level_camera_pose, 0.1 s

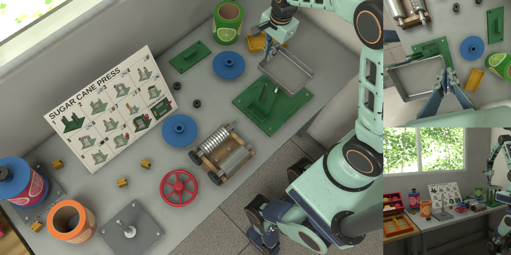R 252 982 704, 0 100 0, -68 0 74, 2. Base. Camera 1982, 0 91 41, 100 1 0
R563745426500600500432500574002 B500500500

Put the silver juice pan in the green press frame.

R563746426500600499432501574000
